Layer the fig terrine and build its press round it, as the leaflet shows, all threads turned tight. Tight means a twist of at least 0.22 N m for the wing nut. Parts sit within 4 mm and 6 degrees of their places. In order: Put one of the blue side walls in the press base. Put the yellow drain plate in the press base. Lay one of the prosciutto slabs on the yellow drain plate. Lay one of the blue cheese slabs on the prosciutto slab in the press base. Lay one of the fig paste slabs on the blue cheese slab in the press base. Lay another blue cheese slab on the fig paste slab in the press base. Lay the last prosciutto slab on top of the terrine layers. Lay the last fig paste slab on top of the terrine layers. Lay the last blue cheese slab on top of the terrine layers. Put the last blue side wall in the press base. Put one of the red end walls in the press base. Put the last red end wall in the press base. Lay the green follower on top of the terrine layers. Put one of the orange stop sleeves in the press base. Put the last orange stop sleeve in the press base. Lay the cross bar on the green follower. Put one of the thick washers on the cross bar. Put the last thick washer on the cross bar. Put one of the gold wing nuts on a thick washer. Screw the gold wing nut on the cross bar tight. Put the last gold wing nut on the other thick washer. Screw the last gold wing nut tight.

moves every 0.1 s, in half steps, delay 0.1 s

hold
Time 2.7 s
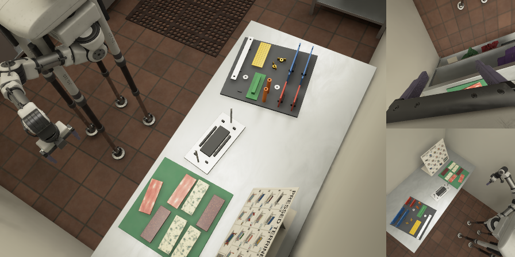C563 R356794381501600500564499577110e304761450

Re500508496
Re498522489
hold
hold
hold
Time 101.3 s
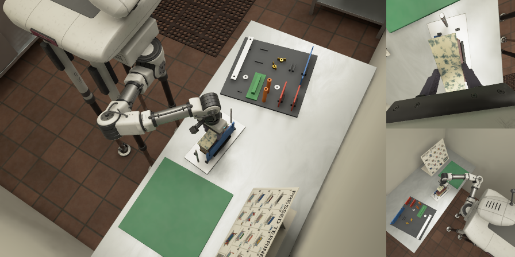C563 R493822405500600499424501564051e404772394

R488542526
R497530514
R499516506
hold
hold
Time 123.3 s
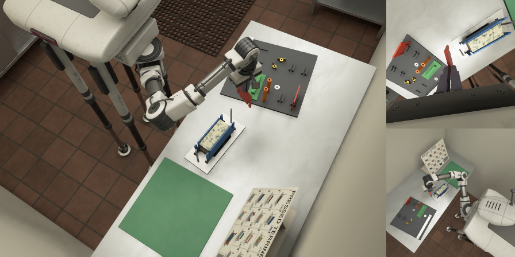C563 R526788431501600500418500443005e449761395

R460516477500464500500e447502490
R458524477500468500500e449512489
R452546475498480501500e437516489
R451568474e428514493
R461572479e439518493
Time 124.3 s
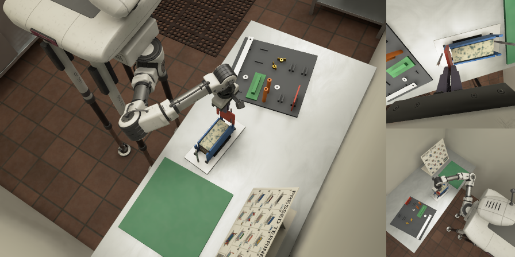C563 R509808422500600500435500424005e427769391

hold
hold
hold
R499502498
R501504497502500499500
R501506497
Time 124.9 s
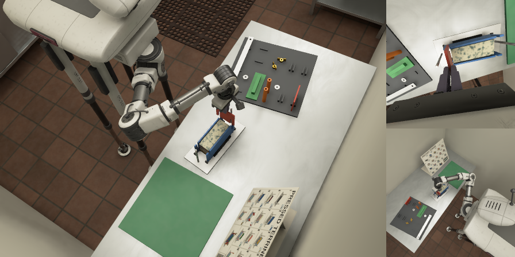C563 R509809422500600500435500424005e427769390

R502506499501500497500
R500506500501500497500
R500508500
R500510500
R500512500
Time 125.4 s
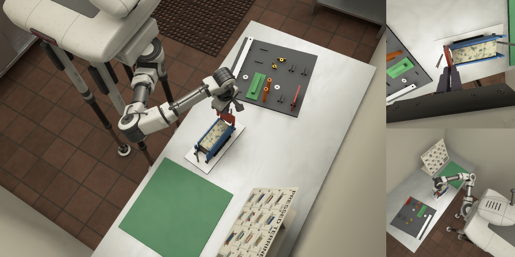C563 R509811422501600501435502424005e426771390

R500512500
R500512500
R500510500
R500510500
R500512500
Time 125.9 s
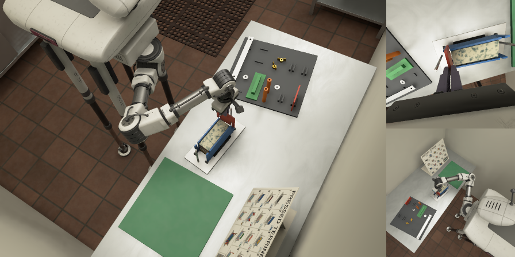C563 R509814422501600501435502424005e426773390

R500512500
R500512500e496500500
R500510500
R499510498
R500510500
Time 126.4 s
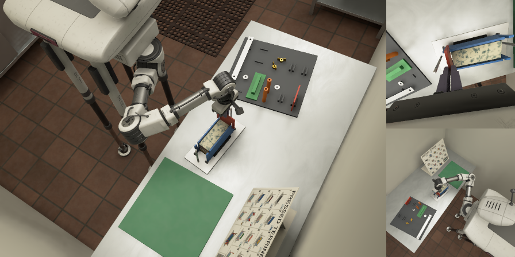C563 R509817422501600501435501424005e426774389

R500512500
R500512500
R500512500
R500510500
R500510500
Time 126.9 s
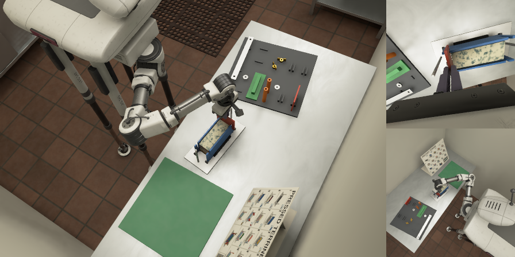C563 R509820422501600501435502424005e426775389

R500512500
R500512500
R500510500
R500510500
R500512500
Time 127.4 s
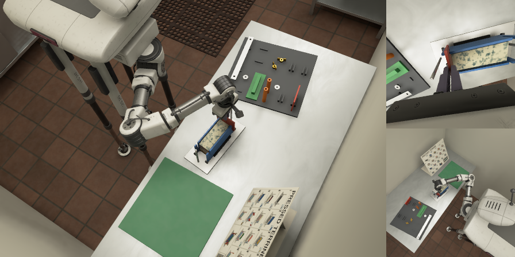C563 R509823422501600501435502424005e426777389

R500512500
R499510498e498498501
R500510500
R500510500
R500512500
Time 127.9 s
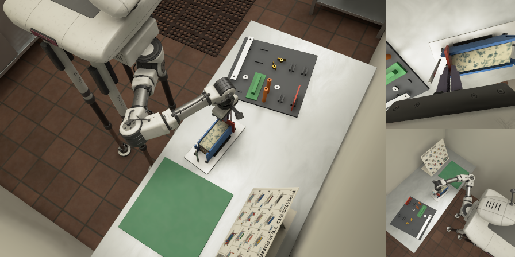C563 R509826422501600501435502424005e425778388

R500512500
R500512500
R500510500
R500510500
R500512500
